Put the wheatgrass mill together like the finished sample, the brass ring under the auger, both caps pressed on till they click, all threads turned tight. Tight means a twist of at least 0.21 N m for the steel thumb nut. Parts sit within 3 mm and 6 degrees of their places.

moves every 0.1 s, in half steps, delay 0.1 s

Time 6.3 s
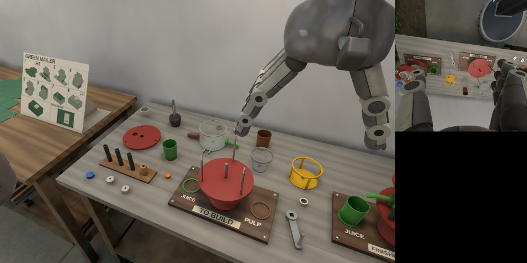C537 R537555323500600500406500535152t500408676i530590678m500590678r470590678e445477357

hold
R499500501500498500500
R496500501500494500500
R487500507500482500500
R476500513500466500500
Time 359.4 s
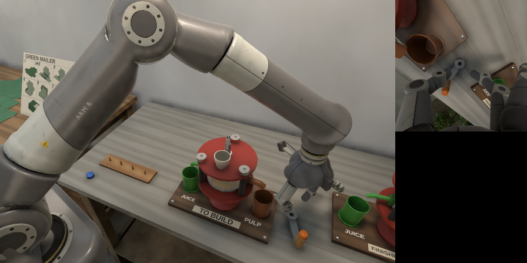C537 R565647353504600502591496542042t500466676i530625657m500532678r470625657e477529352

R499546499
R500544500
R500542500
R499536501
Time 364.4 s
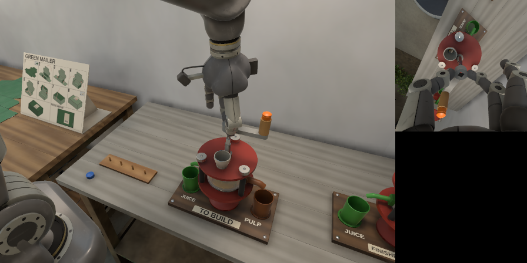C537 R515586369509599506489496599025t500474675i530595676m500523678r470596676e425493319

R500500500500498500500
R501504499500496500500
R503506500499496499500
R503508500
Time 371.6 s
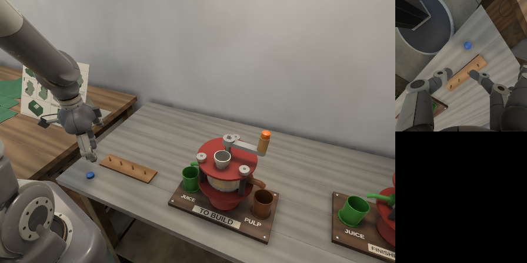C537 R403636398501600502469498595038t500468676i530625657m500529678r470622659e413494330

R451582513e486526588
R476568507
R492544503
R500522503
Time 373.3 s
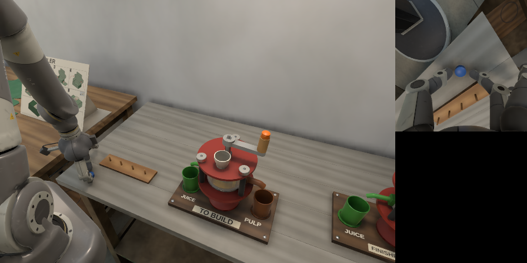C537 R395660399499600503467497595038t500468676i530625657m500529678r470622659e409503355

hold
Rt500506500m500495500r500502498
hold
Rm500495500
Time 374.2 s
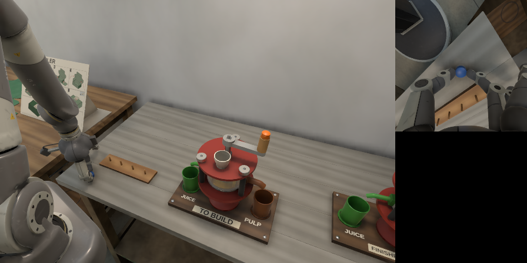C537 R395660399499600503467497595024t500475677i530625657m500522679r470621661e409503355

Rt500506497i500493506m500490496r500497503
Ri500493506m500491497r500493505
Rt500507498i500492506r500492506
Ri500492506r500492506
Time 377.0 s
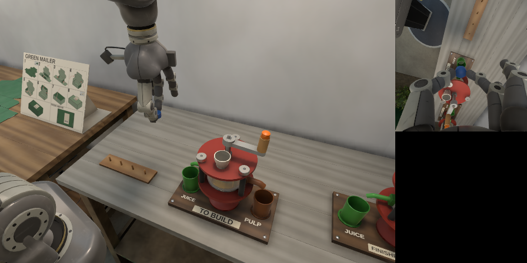C537 R472582380500600504516497599022t500476676i530595676m500521678r470595676e412492301

R620492470499522499500
R619500471499522499500
R616502471499522499500
R606502473500520497500
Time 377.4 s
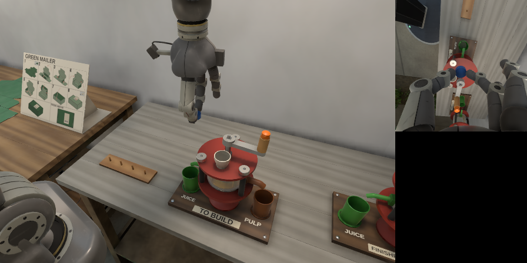C537 R498580374500600503533497594022t500476676i530595676m500521678r470595676e419492312

R586502479500516497500
R559502486500512497500
R533504493
R511508497
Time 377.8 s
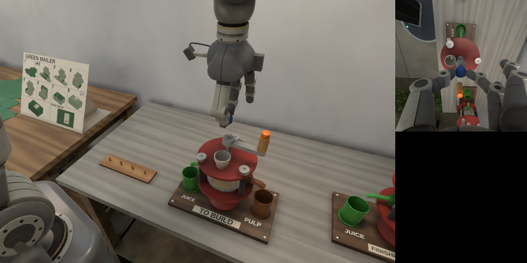C537 R515581370501600503543497590022t500476676i530595676m500521678r470595676e428494322

R504514499
R500514500
R500506500
hold
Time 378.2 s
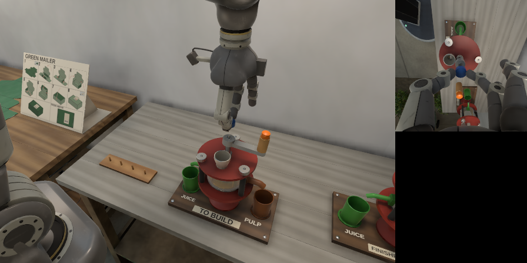C537 R516583370501600503543497590022t500476676i530595676m500521678r470595676e429494323

R500500500500502500500
R500500500
hold
R500500500
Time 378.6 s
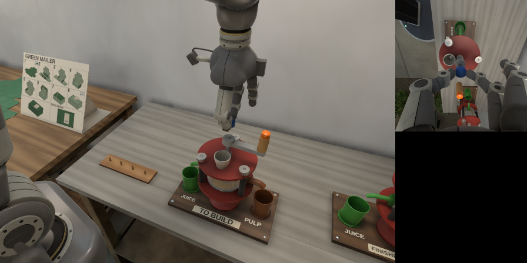C537 R516583369501600503544497590022t500476676i530595676m500521678r470595676e429494323

R501504499
R503508500
R501510499
R500510500
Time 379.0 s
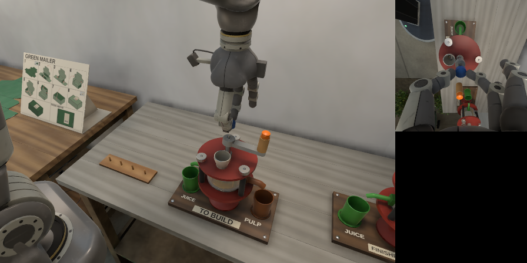C537 R516584369501600503544497590022t500476676i530595676m500521678r470595676e429494323

R500510500
R500510500
R500510500
R500510500
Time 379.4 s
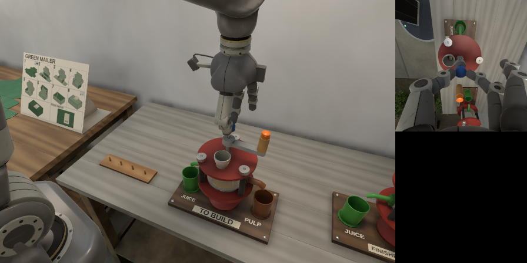C537 R516587369501600503544497590022t500476676i530595676m500521678r470595676e430494323

R500510500
R500510500
R500508500
R500508500
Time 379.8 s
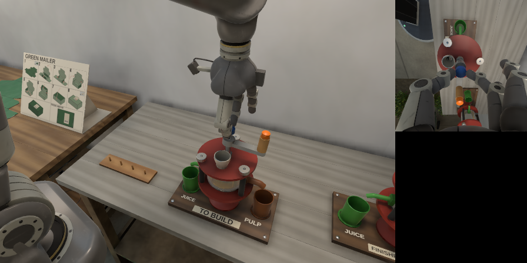C537 R516589369501600503544497590022t500476676i530595676m500521678r470595676e430495324

R500510500
R500510500
R500508500
R500506500
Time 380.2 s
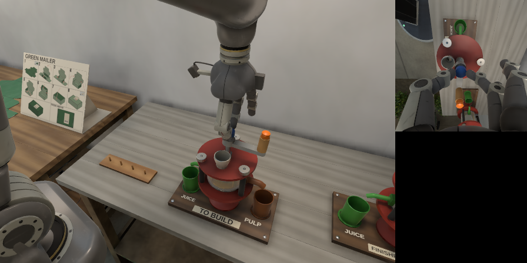C537 R516591369501600503544497590022t500476676i530595676m500521678r470595676e431495324

R500506500
R500506500
R499504499
R499504499
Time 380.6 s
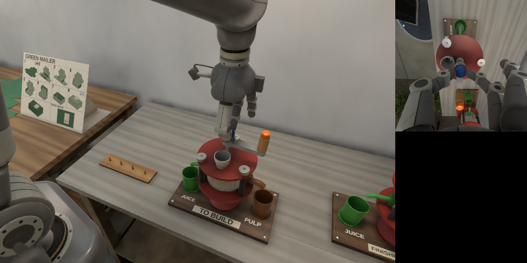C537 R516592369501600503544497590022t500476676i530595676m500521678r470595676e431495325

R500504500
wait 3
Rt500503499m500495498
Rt500499500m500499500
Rt500498500m500501500
Rt500497500m500503500
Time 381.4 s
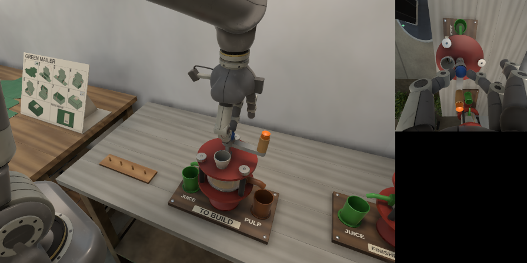C537 R516593369501600503544497590024t500474676i530595676m500522678r470595676e431495325

Rt500496500m500504500
hold
Rt500498500i500514492m500503500r500514493
Ri500520489r500520489
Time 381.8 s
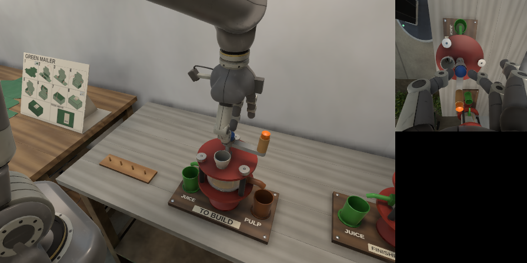C537 R516593369501600503544497590032t500471676i530598675m500526678r470598675e431495325

R500496500i500520488r500522486
R500490500497500500500i500516489r500516489
R501484501496500501500i500511492r500511492
R500482503497500503500i500507494r500506495
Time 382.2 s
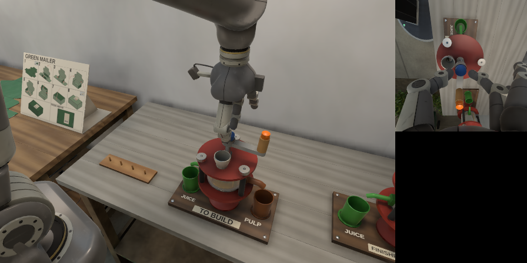C537 R516591369501600501544498590033t500471676i530621660m500527678r470622660e431495325

R501486501497500503500i500503497
Ri500503497r500503497
Ri500503497
hold
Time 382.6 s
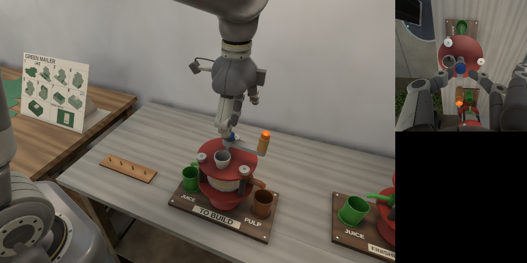C537 R516589370500600500544500590033t500471676i530621660m500527678r470622660e432495326

Rt500505500i500503497m500495500r500503497
Ri500504496
Rt500505500m500495500
Rt500505500m500495500
Rt500505500m500495500
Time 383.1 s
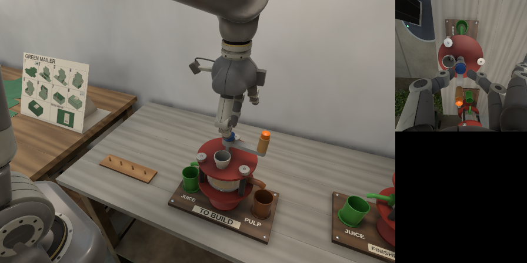C537 R516589370500600500544500590025t500475676i530620661m500523678r470621660e432495326

Rt500505500m500495500
Rt500505500m500495500
Rt500505500m500495500
Rt500505500m500495500
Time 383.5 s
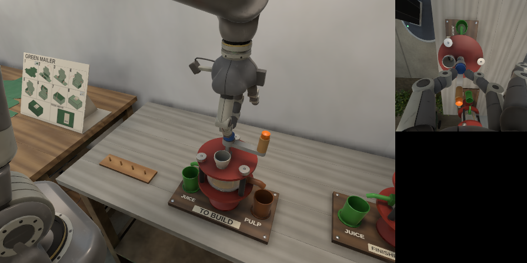C537 R516589370500600500544500590012t500481676i530620661m500516678r470621660e432495326

Rt500505500m500495500
Rt500505500m500495500
Rt500505500m500494500
Rt500505500
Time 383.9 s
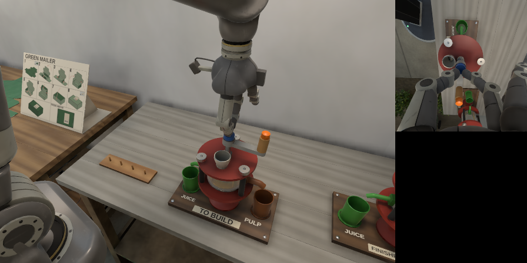C537 R516589370500600500544500590001t500487676i530620661m500510678r470621660e432495326

Rt500503499m500495498r500503497
Rt500510496i500502498m500484493r500501499
R500504500t500505498i500493505m500491496r500492506
R500506500t500503499i500495504m500495498r500494505
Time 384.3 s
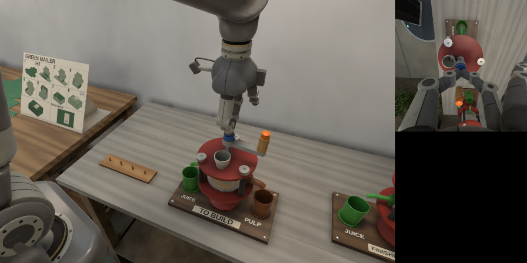C537 R516589370500600500544500590000t500489676i530616664m500507678r470617663e432495326

R500508500i500499501r500498502
R500508500i500504497
R499510499t500502498m500496498r500503497
R500512500
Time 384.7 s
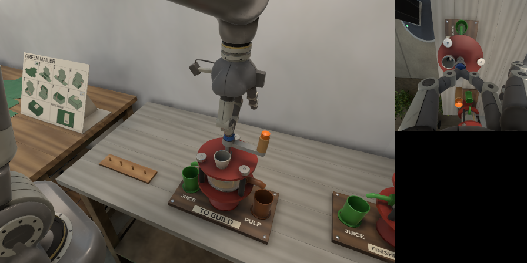C537 R516590370500600500544500590000t500488676i530614666m500507677r470613667e432495326

R500514500t500506497i500503497m500491496r500504497
R500516500t500515494i500503498m500479490r500505497
R499518499t500523489i500501499m500468482r500502498
R500522497i500499501r500497502
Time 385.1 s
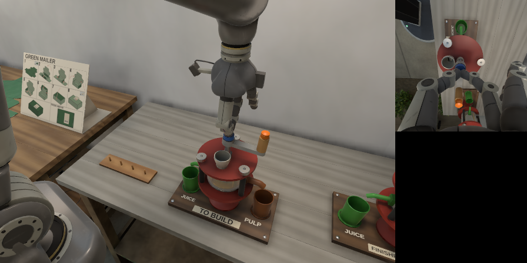C537 R516590370500600500544500590000t500489675i530613667m500506677r470615666e432495326

R501522499t500522489i500497502m500468482r500492505
R500526500i500498502r500492505
R500528500i500498501r500492505
R500532500i500498501r500492504
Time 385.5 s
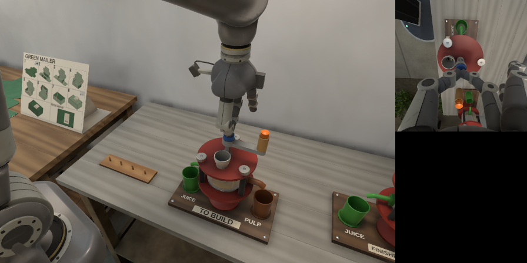C537 R516591370500600501544499590000t500489675i530610669m500506676r470607670e432495326

R500534500r500493504
R500536500r500494503
Rr500495502
hold
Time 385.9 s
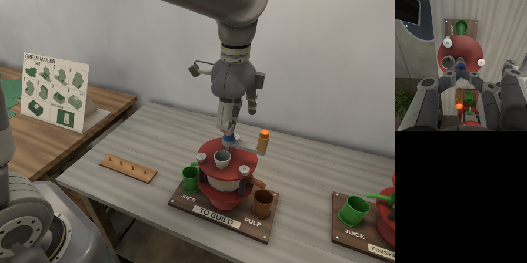C537 R516591370500600501544499590000t500489675i530603673m500506676r470599675e432495326

Rr500497501
Ri500505497
R500530500
R500522500
R501496501
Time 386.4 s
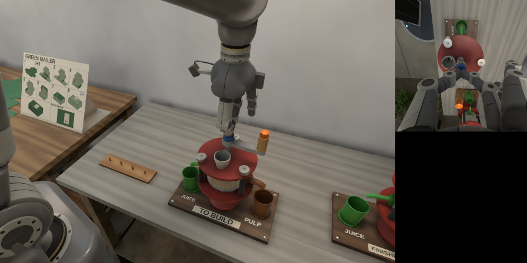C537 R516591370500600500544500590000t500489675i530607671m500506676r470595676e432495326

R500456500
R500416497
R497396494m500468481
R493410484t500517491i500502499m500473484r500502499
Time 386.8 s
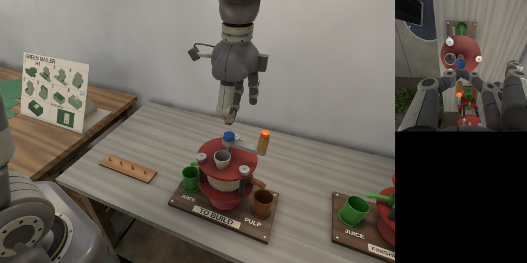C537 R516578369500600500544500590000t500490675i530608670m500506677r470595676e430495324

R483438463t500500497i500505496m500494494r500514493
R474466446t500480501i500513490m500520501r500517491
R470486439i500513490m500527502r500521487
R477502455t500477502i500512491m500527503r500516489
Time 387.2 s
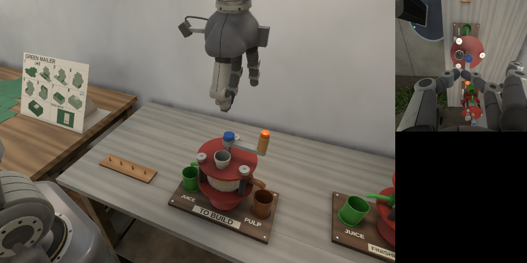C537 R511566359500600501544499590020t500477675i530615665m500520677r470613667e423493314

R487512476i500506495r500512491
R497518492t500491500i500505496
R500520500i500504496
R500516500i500503497r500502498
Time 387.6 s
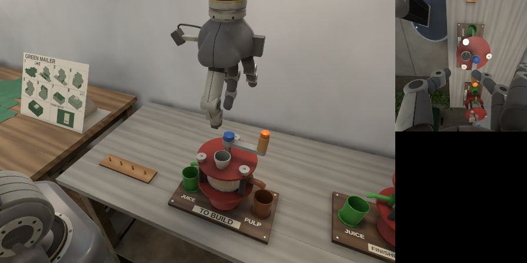C537 R509569356500600500544500590048t500463676i530623659m500535678r470623658e421492312

Ri500503497
Ri500505496
hold
Ri500503497
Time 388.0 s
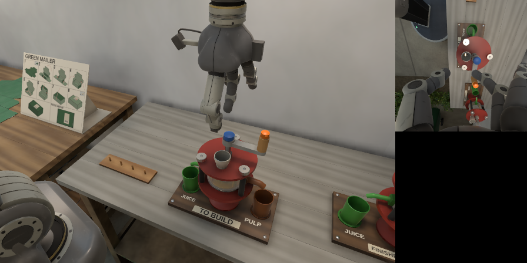C537 R509570356500600500544500590050t500463676i530624658m500536678r470624657e421492313

hold
hold
hold
hold
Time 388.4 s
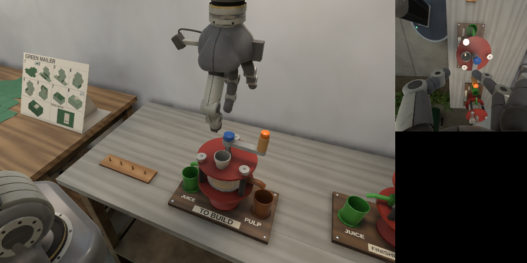C537 R509570356500600500544500590050t500463676i530625656m500536678r470624657e421492313

hold
hold
hold
hold
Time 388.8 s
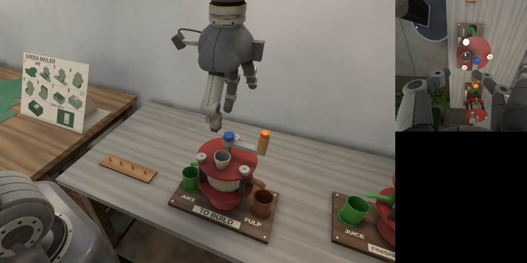C537 R509570356500600500544500590050t500463676i530625656m500536678r470624657e421492313

done
